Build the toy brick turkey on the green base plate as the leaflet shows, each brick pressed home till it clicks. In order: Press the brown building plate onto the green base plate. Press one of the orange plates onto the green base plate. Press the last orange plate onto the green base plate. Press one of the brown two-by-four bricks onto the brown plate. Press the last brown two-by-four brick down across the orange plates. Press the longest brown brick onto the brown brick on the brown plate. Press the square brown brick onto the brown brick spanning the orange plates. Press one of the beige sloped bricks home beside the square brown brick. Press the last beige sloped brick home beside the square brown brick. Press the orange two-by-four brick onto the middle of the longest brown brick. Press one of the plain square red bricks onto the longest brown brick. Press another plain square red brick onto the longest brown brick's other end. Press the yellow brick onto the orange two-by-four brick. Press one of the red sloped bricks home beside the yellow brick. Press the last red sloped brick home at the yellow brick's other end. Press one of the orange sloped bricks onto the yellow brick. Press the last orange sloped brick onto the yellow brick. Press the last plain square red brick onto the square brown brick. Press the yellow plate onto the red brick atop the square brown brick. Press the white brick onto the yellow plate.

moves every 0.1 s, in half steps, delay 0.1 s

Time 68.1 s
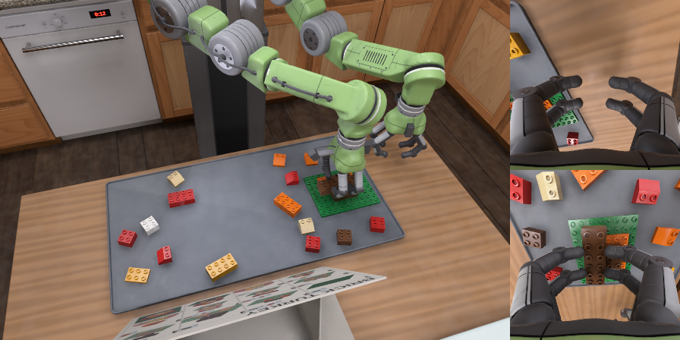C550 R555686396499600500477500597025t518479630i518520630m482520630r482479631e493621442 L594689424500600500600500495034t518525630i518475631m482475631r482525631e548639485

R511500506
R500498503
hold
hold
hold
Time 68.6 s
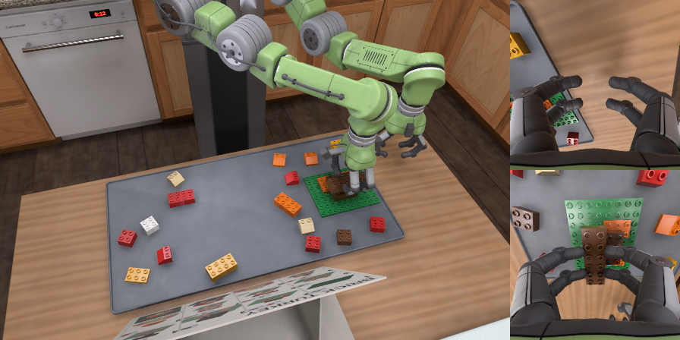C550 R559687397500600500473500596025t518479630i518520630m482520631r482479631e496619442 L593689424500600500600500495034t518525630i518475631m482475631r482525631e548639485

hold
R494498501
hold
hold
hold
